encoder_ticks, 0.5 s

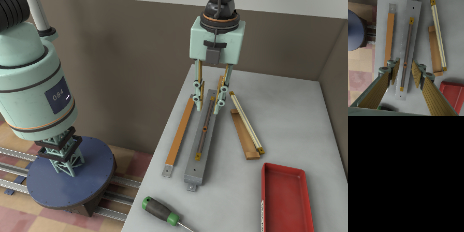R joints 6 36 106 0 38 84, 766 -81 135, -1 0 -100, 100 0 -1, 38. Torso joints 147. Camera 815 -641 600, -20 70 -68, 96 27 -1
2119,2463,3258,2045,2475,3004,38,147

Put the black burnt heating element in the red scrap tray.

2119,2485,3267,2045,2441,3005,30,147
